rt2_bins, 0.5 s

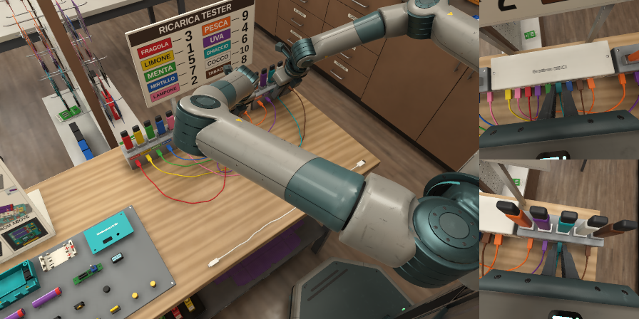R 770 -70 52, 38 0 -93, 1 -100 0, 11. L 765 166 52, 38 1 -93, 2 -100 -1, 15. Base. Camera 83 579 876, 49 -34 -80, -56 -83 1

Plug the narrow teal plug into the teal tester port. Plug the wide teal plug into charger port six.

0 127 128 128 128 128 129 203 126 128 128 127 128 128 206 129 128 128
